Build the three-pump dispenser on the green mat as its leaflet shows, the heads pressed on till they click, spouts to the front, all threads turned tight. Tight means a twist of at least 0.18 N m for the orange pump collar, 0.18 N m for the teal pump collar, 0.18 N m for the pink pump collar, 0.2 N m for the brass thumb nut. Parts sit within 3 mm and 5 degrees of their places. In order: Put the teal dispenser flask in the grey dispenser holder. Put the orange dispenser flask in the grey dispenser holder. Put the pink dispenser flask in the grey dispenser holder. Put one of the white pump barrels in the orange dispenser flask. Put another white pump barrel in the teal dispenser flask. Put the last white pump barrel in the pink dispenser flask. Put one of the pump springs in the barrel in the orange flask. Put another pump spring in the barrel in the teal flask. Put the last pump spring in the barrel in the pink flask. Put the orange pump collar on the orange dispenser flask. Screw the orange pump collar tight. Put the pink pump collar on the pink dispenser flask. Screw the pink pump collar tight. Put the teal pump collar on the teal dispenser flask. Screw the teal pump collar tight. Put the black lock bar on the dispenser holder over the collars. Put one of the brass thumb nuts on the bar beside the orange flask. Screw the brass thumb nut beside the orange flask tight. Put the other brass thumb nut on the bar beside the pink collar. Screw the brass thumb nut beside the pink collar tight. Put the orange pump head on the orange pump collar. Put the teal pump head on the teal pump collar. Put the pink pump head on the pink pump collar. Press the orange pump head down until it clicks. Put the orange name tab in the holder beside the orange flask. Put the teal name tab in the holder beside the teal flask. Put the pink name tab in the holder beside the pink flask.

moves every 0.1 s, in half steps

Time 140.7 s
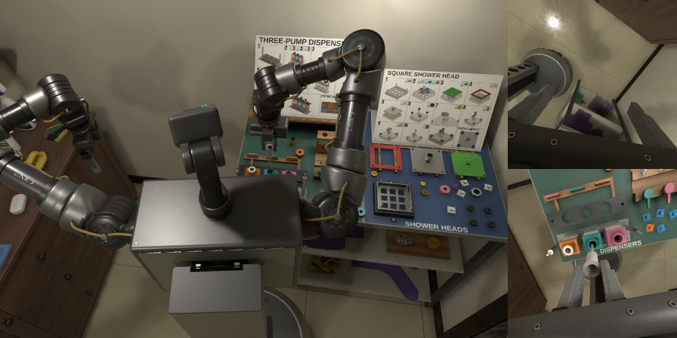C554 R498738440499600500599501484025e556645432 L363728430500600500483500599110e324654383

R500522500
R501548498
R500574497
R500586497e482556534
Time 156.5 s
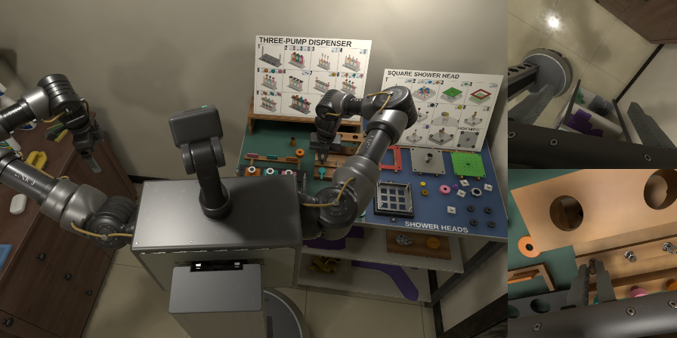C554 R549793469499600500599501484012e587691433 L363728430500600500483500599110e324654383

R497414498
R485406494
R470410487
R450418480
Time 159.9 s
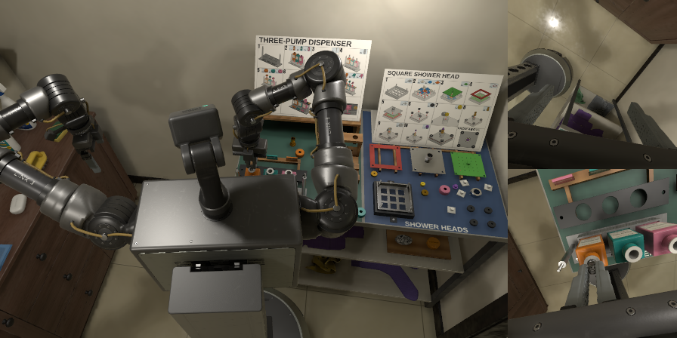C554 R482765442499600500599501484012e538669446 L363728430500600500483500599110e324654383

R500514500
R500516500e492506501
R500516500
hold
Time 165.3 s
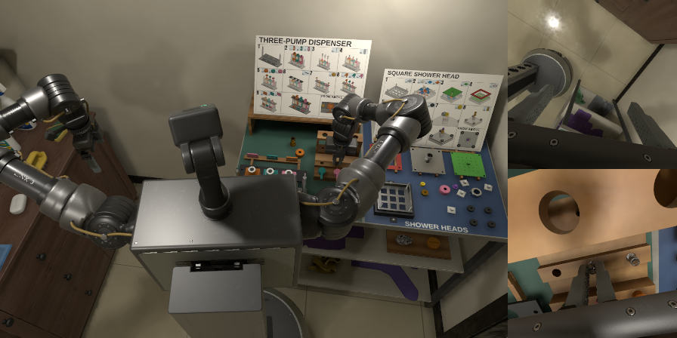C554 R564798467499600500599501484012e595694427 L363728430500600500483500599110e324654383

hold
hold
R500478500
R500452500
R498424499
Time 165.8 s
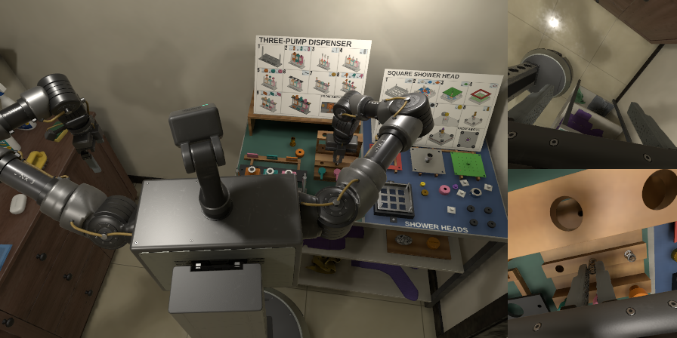C554 R564793467499600500599501484012e596691426 L363728430500600500483500599110e324654383

R494404495e509440484
R476396489e501438488
R457404480e492442494
R438416473e484448501
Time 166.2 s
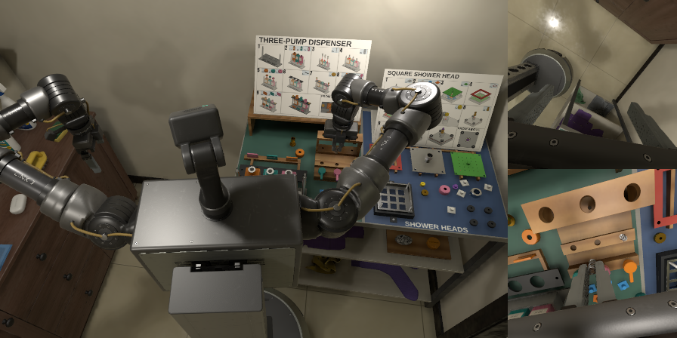C554 R559772465499600500599501484012e597678423 L363728430500600500483500599110e324654383

R423426470e473452510
R414438465e465458516
R410446463e453450520
R404454461e440442523
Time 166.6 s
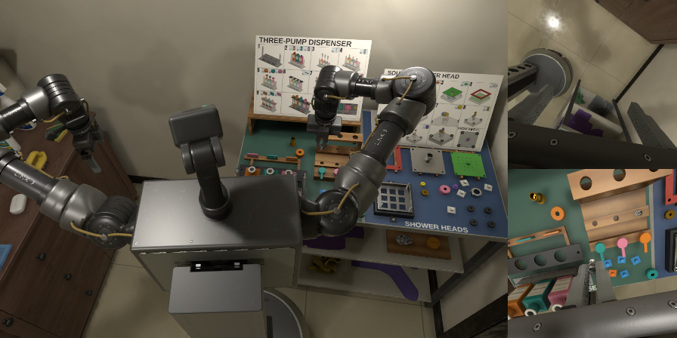C554 R541758458500600500599500484012e590668426 L363728430500600500483500599110e324654383

R403462460e436450525
R398470456e431464528
R398478456
R398490456
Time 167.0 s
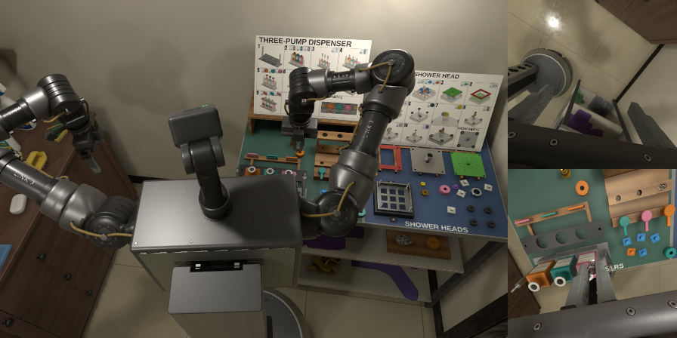C554 R520751448500600500599500484012e575659432 L363728430500600500483500599110e324654383

R400504457
R410526463
R429542472
R456546482e449526524
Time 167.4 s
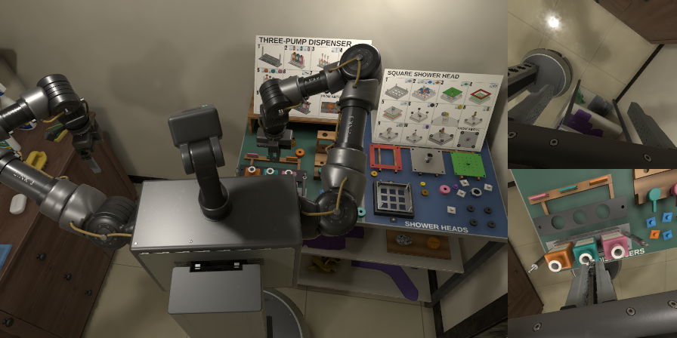C554 R501755441500600500599500484012e557661440 L362728430500600500483500599110e324654383

R482540491
R495524496
hold
hold
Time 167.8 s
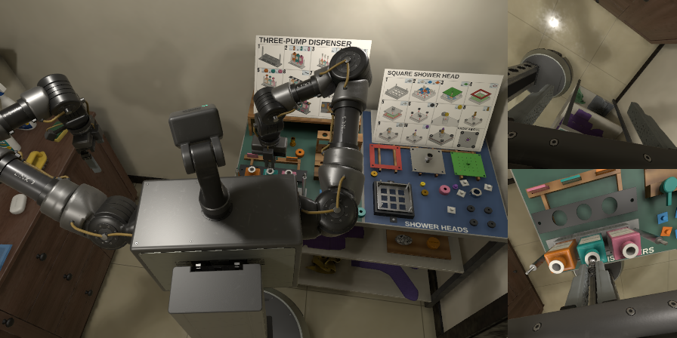C554 R498761440499600500599500484012e553665442 L363728430500600500483500599110e324654383

R500500500
R500502500
R502510501
R502516501
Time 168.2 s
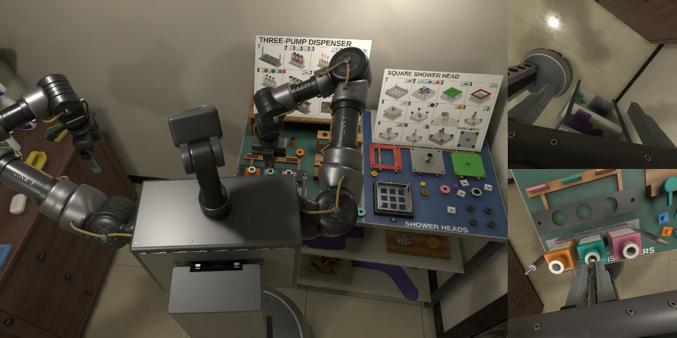C554 R498762440499600500599500484012e553666443 L363728430500600500483500599110e324654383

R502516501
R500514500
hold
R500506500
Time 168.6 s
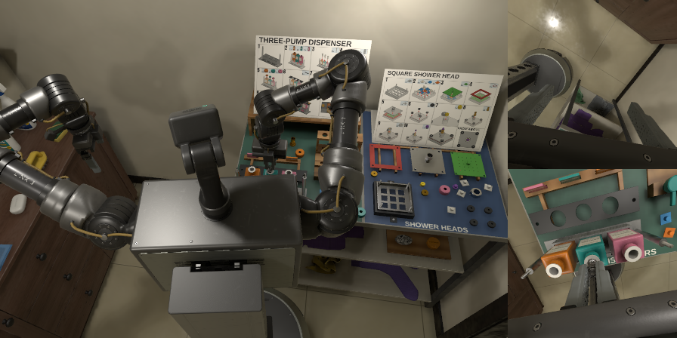C554 R498764440499600500599501484012e553667443 L363728430500600500483500599110e324654383

hold
hold
R502498501
R502490501496500502500
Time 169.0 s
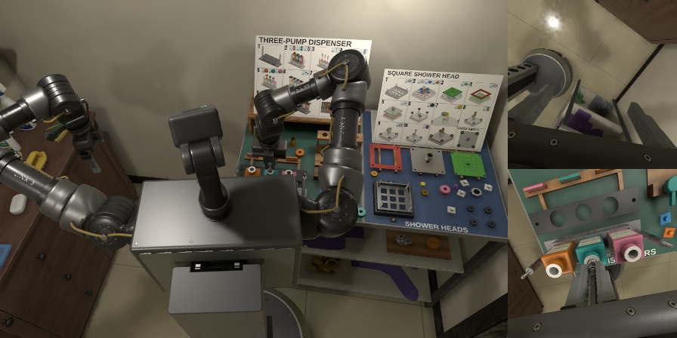C554 R498764440499600499599500484012e553667443 L363728430500600500483500599110e324654383

R500490500488500503500
R500496500480500503500
R500500503475500504500
R499500504469500504500
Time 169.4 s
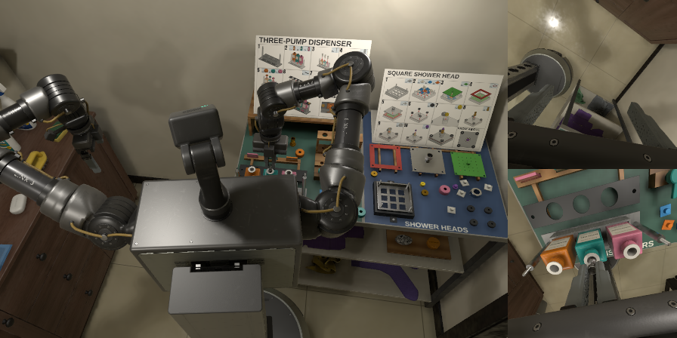C554 R498763440497599484599501484012e556669443 L363728430500600500483500599110e324654383

R499500504468500506500
R500500503471500506500
R502500501478500503500
R502500501486500502500
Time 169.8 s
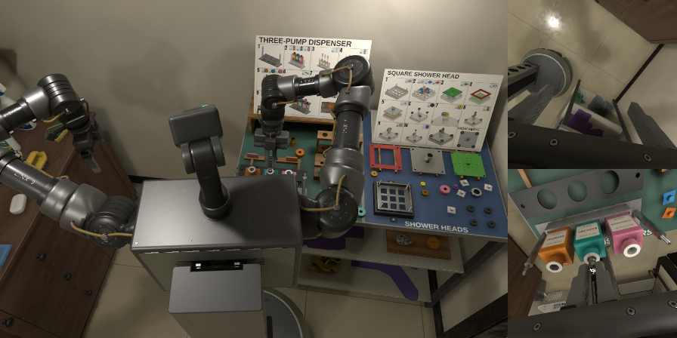C554 R498763441494593465599501484012e557673444 L363728430500600500483500599110e324654383

R500500500492500501500
hold
hold
hold
R501502498
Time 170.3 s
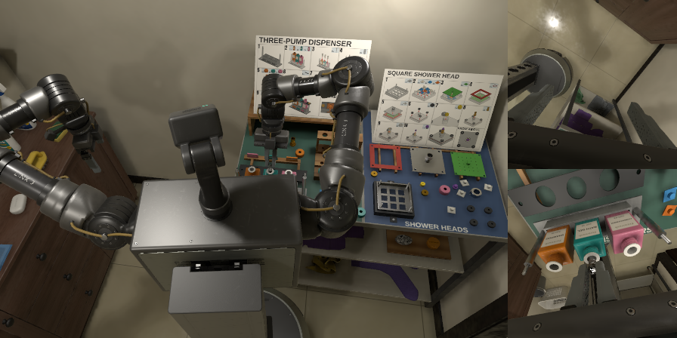C554 R498763441493593463599501484012e556674444 L363728430500600500483500599110e324654383

R501504498
R502504501
R501502506
R501502506
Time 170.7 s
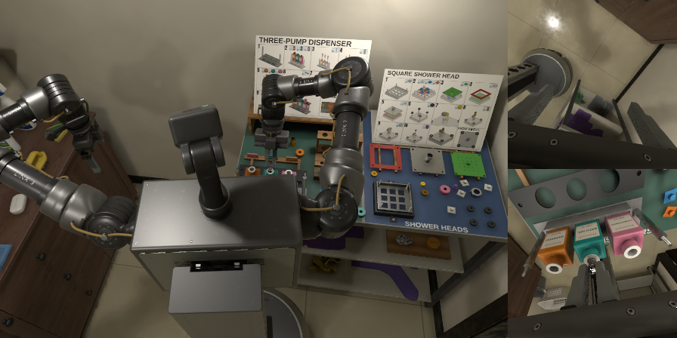C554 R498764441493593463599501484012e556674444 L363728430500600500483500599110e324654383

R500502503
R500500503
R502502504
hold
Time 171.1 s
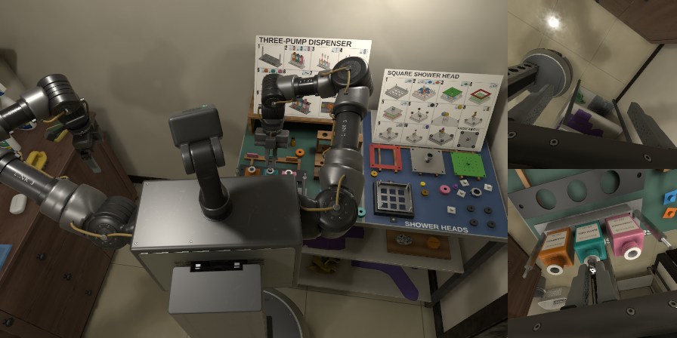C554 R499764442493593463599501484012e556674445 L363728430500600500483500599110e324654383

R500504500503500500500
R500506497514500498500
R499506494528500496500e502478494
R499506492534500495500
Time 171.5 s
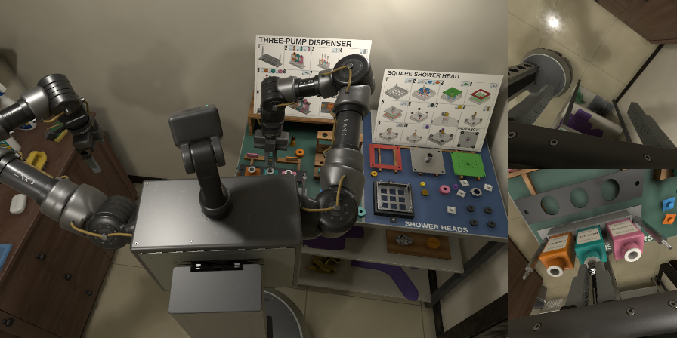C554 R499764442495597475599501484012e557672444 L363728430500600500483500599110e324654383

R499506492535500494500
R499508492535500494500
R499508492531500496500
R499506494520500497500
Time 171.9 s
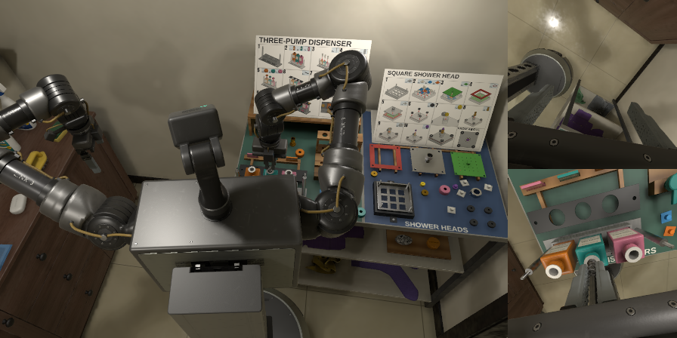C554 R498765440499600499599500484012e554668443 L363728430500600500483500599110e324654383

hold
hold
hold
R500494500
R500486500496500502500
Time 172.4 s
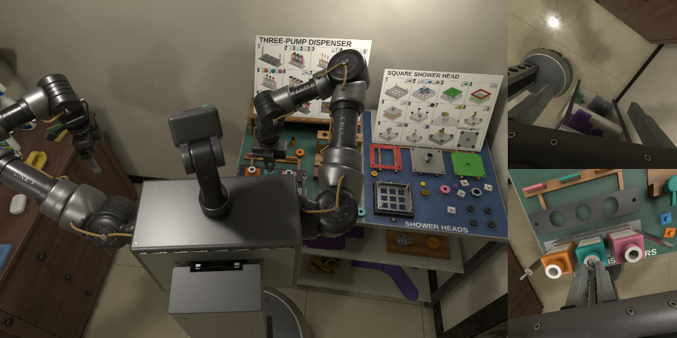C554 R498764440500600500599500484012e553667443 L363728430500600500483500599110e324654383

R502488501489500502500
R502496501482500504500
R500502503474500505500
R501502506468500506500
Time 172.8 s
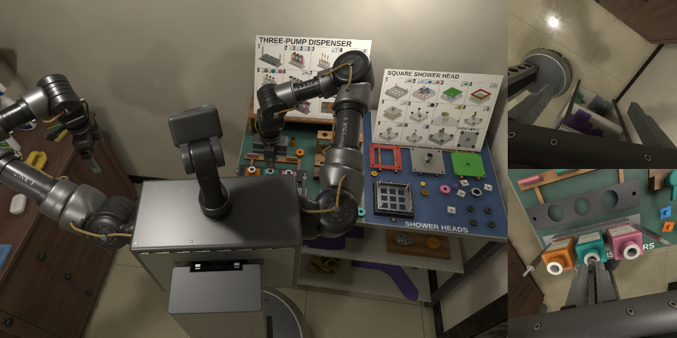C554 R498763440497599487599501484012e556669443 L363728430500600500483500599110e324654383

R501500506466500505500
R500500503469500504500
R499500502478500503500
R499498502486500502500
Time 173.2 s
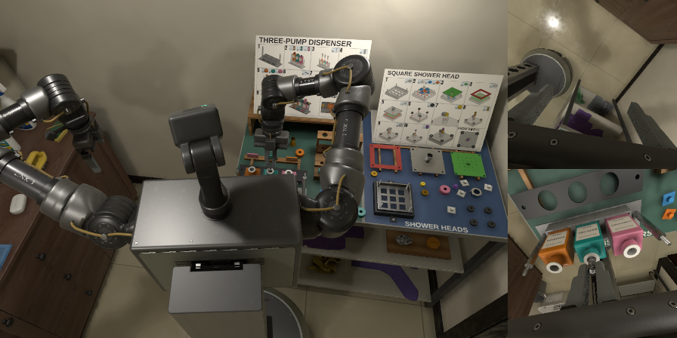C554 R498763441494594466599501484012e557673444 L363728430500600500483500599110e324654383

hold
R503500500497500500500
hold
hold
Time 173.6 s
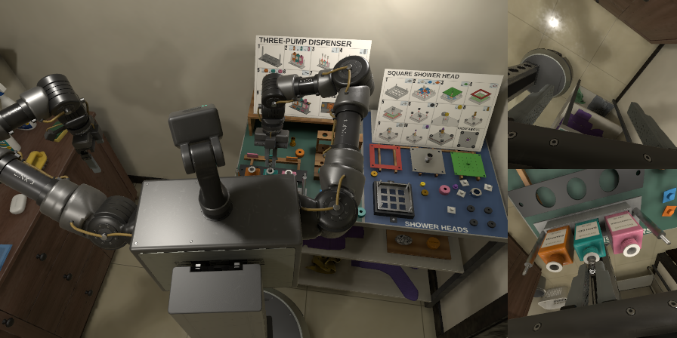C554 R499763441493593463599501484012e557673444 L363728430500600500483500599110e324654383

R500504500
R500506500
R499504502
R500502503
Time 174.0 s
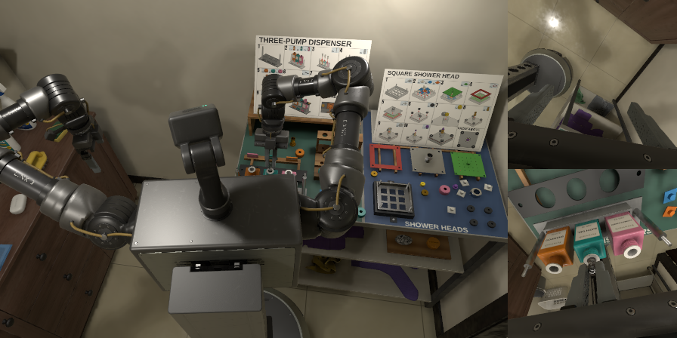C554 R498764441493593463599501484012e556674445 L363728430500600500483500599110e324654383

R502502504
R502500504
R502500504
R500500503
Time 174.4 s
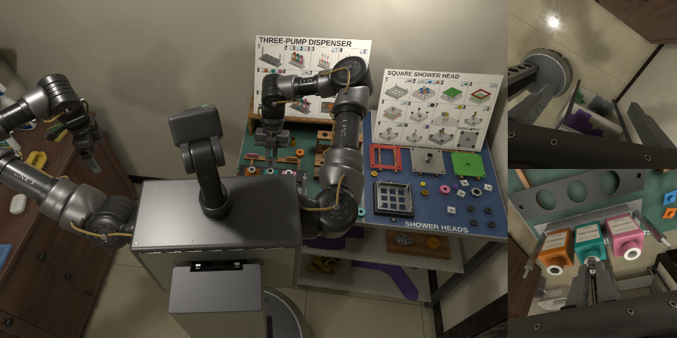C554 R499764442493593463599501484012e556674445 L363728430500600500483500599110e324654383

R499502502
R500504500503500500500
R500504497514500498500
R499502494526500495500
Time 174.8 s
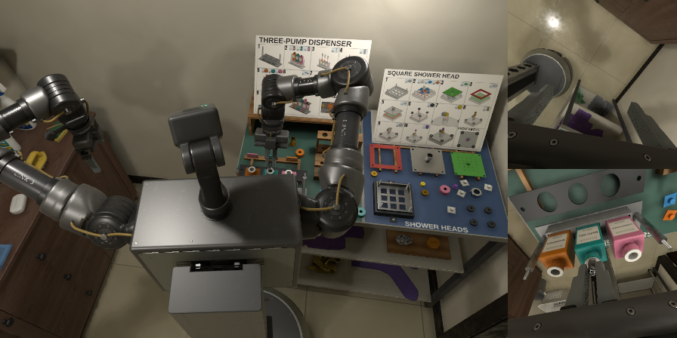C554 R499764442494594467599501484012e556674444 L363728430500600500483500599110e324654383

R499502492534500495500
R499504492534500495500e494478495
R500504493534500495500
R499504494531500496500
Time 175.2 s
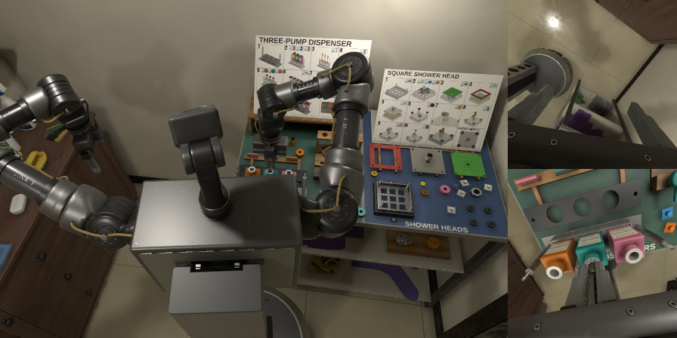C554 R498765441497599488599501484012e555669443 L363728430500600500483500599110e324654383

R500504497520500497500
hold
hold
hold
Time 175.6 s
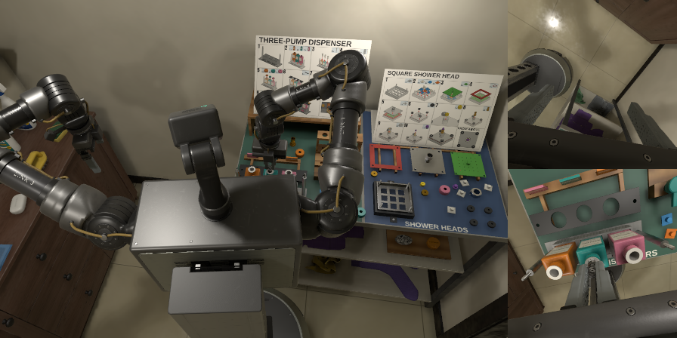C554 R498765440499600500599501484012e553668443 L363728430500600500483500599110e324654383

R501494498
R501486496496500499500
R501488498489500502500
R502496501482500504500
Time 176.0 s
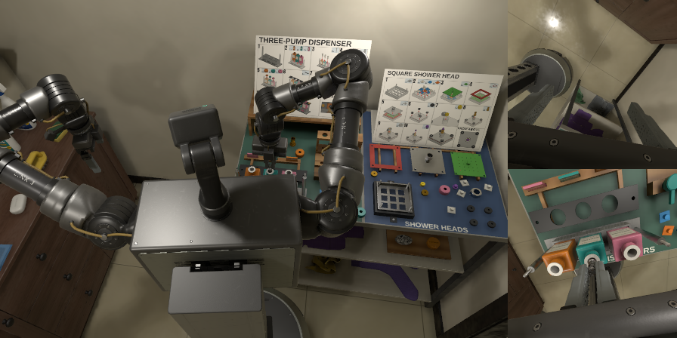C554 R498763440499600495599501484012e554667443 L363728430500600500483500599110e324654383

R502500501474500505500
R500502503468500506500
R502500504466500505500
R502500504469500504500
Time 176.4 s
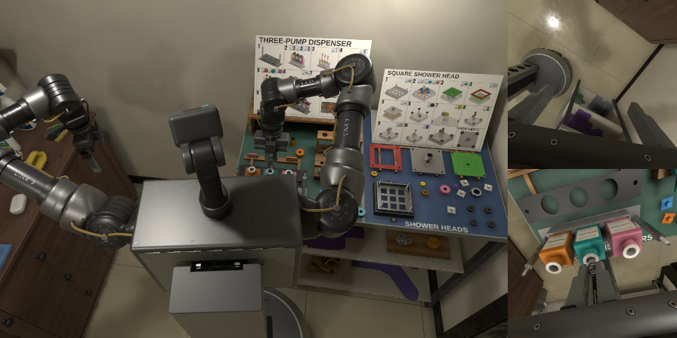C554 R499763441495596472599501484012e557671443 L363728430500600500483500599110e324654383

R500500503478500503500
R500500500486500502500
R501498498492500501500
hold
